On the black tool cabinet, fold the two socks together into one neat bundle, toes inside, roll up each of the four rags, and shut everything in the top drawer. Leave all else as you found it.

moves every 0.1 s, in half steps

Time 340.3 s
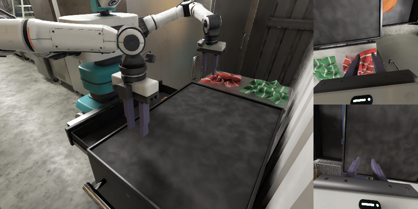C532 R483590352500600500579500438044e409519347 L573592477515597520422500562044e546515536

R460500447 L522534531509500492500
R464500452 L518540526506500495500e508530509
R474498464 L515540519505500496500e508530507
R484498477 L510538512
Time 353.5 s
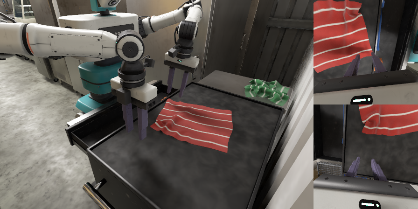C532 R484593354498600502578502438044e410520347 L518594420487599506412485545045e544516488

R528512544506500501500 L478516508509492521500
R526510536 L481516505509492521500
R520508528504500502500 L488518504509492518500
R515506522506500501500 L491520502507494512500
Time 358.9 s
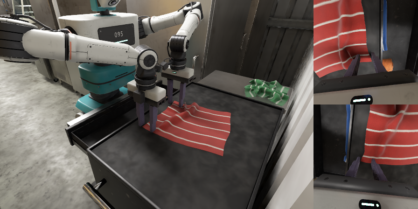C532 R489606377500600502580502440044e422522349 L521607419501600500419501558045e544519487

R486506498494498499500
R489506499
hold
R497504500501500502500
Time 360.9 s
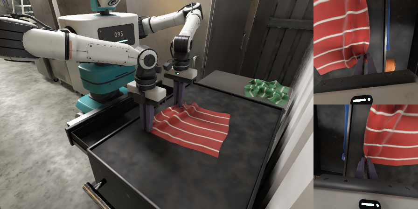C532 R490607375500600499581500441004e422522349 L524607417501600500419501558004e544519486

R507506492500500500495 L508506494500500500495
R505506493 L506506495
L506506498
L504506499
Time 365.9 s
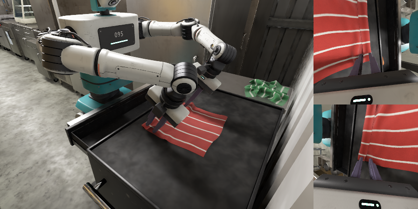C532 R495602372470588537569547445024e442531356 L528602414458588521431454555024e540534473

R517490492487502480503 L513490487485498484503e514466530
R517482502487500480500 L507484487482498484500
R520478509487502477503 L502478486481498482500
R518482513487502477500 L498480488481498482500
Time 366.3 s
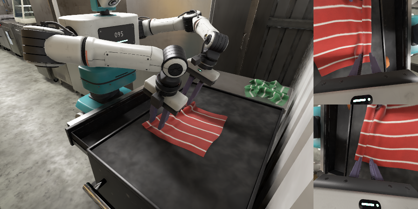C532 R499598373486595528575528440030e435526353 L530598412470595507425472559027e543527480

R513486516490502478500 L492484491480500485505
R505488522490500478500 L483488495480500485500
R497490531491500479505 L473492501482498487503
R489492537491502479500 L463494509482500487500
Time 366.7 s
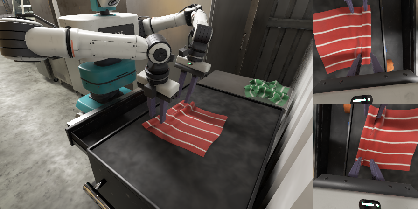C532 R499596379503598520578511438035e426522350 L525596411481598493422489562035e546521489

R484494541492502481500e453480492 L459494513482500487500
R480496539495500484500 L462496513485500491500
R484498531496500488500 L469498512489500493500
R493500516498500494500 L483500508
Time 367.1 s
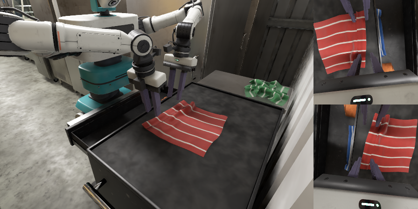C532 R496595386514598515578498437035e417519348 L517595414489598483422502562035e547517496

R497502505
hold
hold
R498504501500500500500 L503506497498504501500
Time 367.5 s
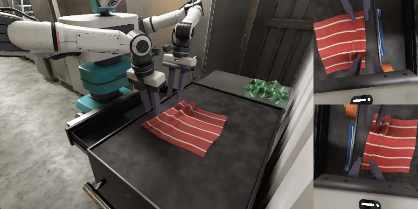C532 R495595386514598515578498437035e417519348 L517595414488598483422502563035e547517496

R497512503500502500500 L506512495500510500500
R497520503500504500500 L509518492500514500500
R497522503499506498500 L508522491500518500500
R497524503499506498500 L508524494499520498500e501510492
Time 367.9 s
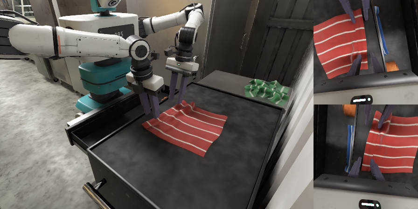C532 R495599387515598514576498435035e416520348 L519599412487598484429502570035e547520495

R498526501500504500500 L505526496499518498500
R500526500 L503526497499510498500
R500524500 L500526500500504500500
R498520501 L498522501
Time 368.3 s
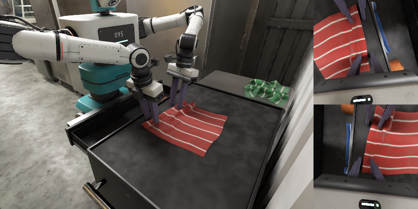C532 R495605387515598514575498434035e417522347 L520605412486598485435502576035e548523493

R500516500 L500516500
L500508500
hold
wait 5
R500504497500500500492 L502504499500500500492
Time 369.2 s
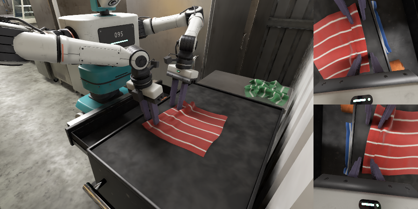C532 R495606387516598514575497434035e417523347 L520606412486598484435503576035e548523493

R503504495 L505504496
R505504493500500500484 L506504495501500502484
R506502495 L505506493
R505502493501502502477 L505506493501500502492
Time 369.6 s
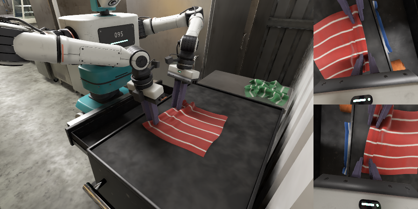C532 R496606386516598514575497434019e418523347 L521606411486598484435503576019e548524493

R505504493 L506506495
R507504492500500500495 L506506495502500499494
R507504492500500500495 L508506494502500499494
R505504493 L506506495
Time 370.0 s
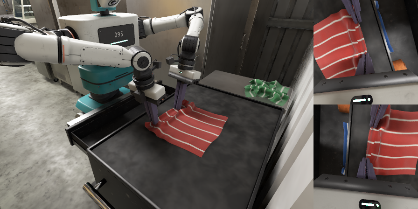C532 R497606385516598514575497433003e418524347 L522606409486598484435503576002e547524491

R503504495
hold
hold
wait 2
R497500500500498503500 L498504507500492500500
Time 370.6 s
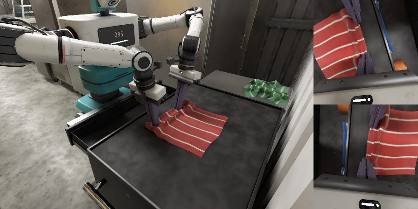C532 R497606385516598514574497433003e419524347 L522606409486598484435503576002e547524491

R494496502500496503500 L490500513501486502500
R491492508501494502500 L480494523504480502500
R486490514503492503500 L473490527504476502500
R477492519502494506500 L467490529504480505500
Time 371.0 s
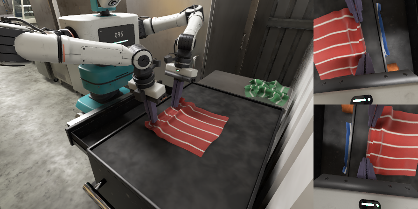C532 R495604386514598516577500437003e418523347 L518605413487598484425501566002e548521494

R470494524503496507500 L465494530505488506500
R470496524508498509500 L467494526508494509500
R473496521509500511500 L473494521512498511500
R484492513513500516500 L486492511515500516500
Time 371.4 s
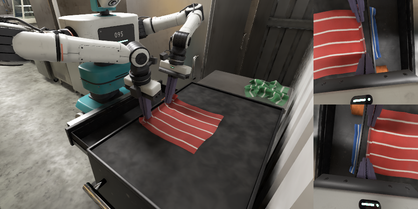C532 R489603391507598520578507438003e417523347 L511603419482598488421492561002e548521496

R495490504518500522500 L497490503516500520500
R503488497519500523500 L502490499519500523500
R505490496519500523500 L503490497519500523500
R505494496519500523500 L505492496519500523500
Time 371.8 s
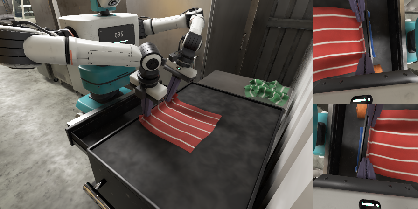C532 R489601391491594534575529440003e424526348 L511601419465594501424471559002e548525491

R506498495519500523500 L509498495518500522500
R512500490516500523500 L512502490518500522500
R516502487516500523500 L516502487518500522500
R517504486516500520500 L517504486518500522500
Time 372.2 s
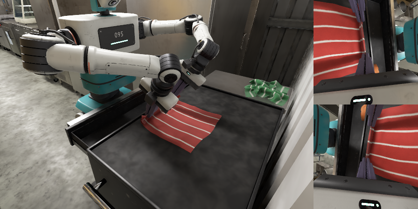C532 R491600390474585546568550446003e435531352 L513600417449585513431451554002e545532482

R517506486515500519500 L519506485516500520500
R519508485514500517500 L519508485513500516500
R519512485511500514500 L519512485510500512500
R516514485506500511500 L517514486509500508500
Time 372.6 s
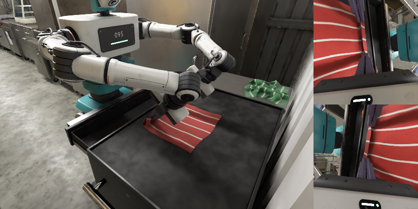C532 R496602386464575555560564452003e447538358 L517602414438575522439436548002e539540471

R511512488503500507500 L512510490508500507500
R506506495503500503500 L506506495
hold
hold
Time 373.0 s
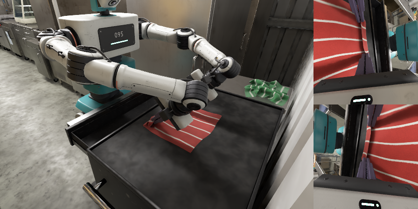C532 R497604385461572557558567454003e451541362 L519603412435572524442433546002e534544465

hold
R503498495496500498500 L505498496497500497500
R509496492494500492500 L509496492494500492500
R514494489491500489500 L515496490491500489500
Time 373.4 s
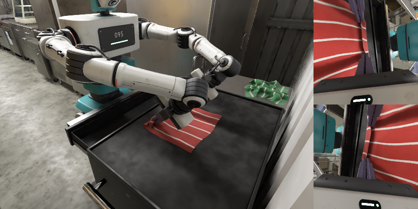C532 R498603384463575555560564452003e450540361 L520603411438575523440436547002e535542466

R517496486489500486500 L517496486489500486500
R517500486489500486500e489472493 L519500485487500484500
R517502486489500486500e489476493 L519502485489500486500
R516504487490500488500 L514504489490500488500
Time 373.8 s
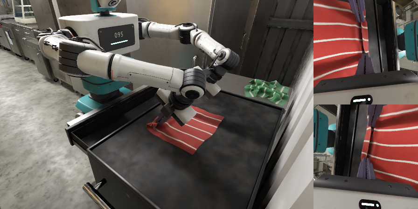C532 R502603381471583548566554447003e448535360 L524603408446583516433447552002e537538469

R511504491492500491500 L511504491492500491500
R506502495496500495500 L507502497496500495500
hold
hold
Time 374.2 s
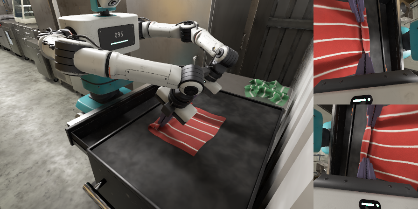C532 R504603380475586546568549446003e447534359 L525603407450585513431451554002e538537470

hold
R502500499499500498505 L502500499499500498505
R503498497497500497513 L505498496497500497513
R505496493495500494500 L508496494495500494500
R508494491494500492518 L509496492494500492510e504482505
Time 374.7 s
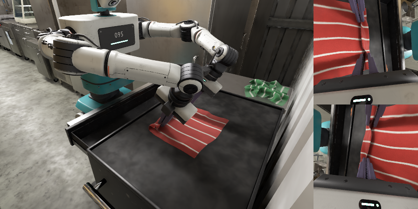C532 R504603379477587544570546445004e446533358 L526603407452587511430454555015e539536471

R511494491494500492500 L511494491494500492500
R514494492492500491500 L511494488492500491500
R517494489490500488500 L514494489490500488500
R516494487489500486503 L516492487489500486503
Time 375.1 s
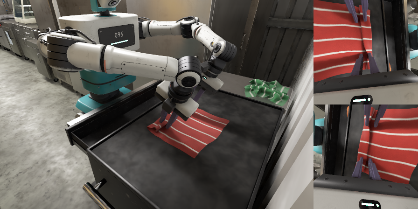C532 R507602377484591538573537442021e444530357 L529602404459591506427463558020e540532473

R510492490489500486500 L514492492489500486500
R506488495490500488503 L506488495490500488503
R502482499490500488500 L502482499490500488500
R500478500490500488503 L500478500490500488503
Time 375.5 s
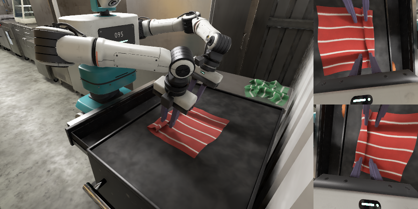C532 R509599376494595531576525440027e438526355 L531599403468595499424475560026e542527478

R498480501490500488500 L498482501490500488500
R497486503490500488503 L497486503490500488504
R491492508490500488500 L491492508490500488500
R481494515490500488504 L483492514490500488503
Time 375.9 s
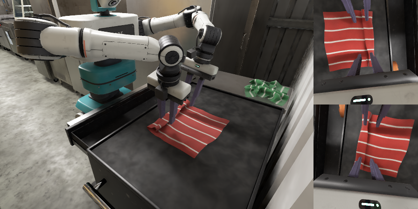C532 R508596377503597523578512438033e431522352 L530596404478597491422488561033e544522485

R473494521490500488500 L473494521490500488500
R470496524491500489500 L469496525491500489500
R472498523492500491500 L472498523492500491500
R478498518495500494500 L478498518495500494500
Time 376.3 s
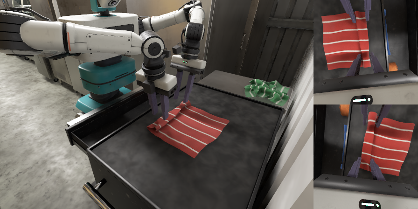C532 R502595382512598516578500438037e422519350 L524595409487598484421500562036e546517492

R488498510497500497500 L488500510497500497500
L495500504499500498503
hold
hold
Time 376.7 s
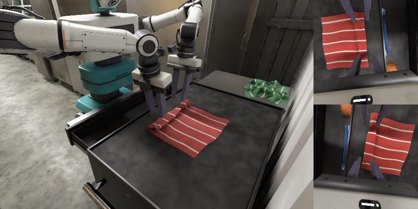C532 R500595383514598514578498438037e420518349 L522595410489598482421502562039e546515494

hold
hold
hold
R498506501 L502508499
R498512501500502500500 L504514499500502500497e500502497
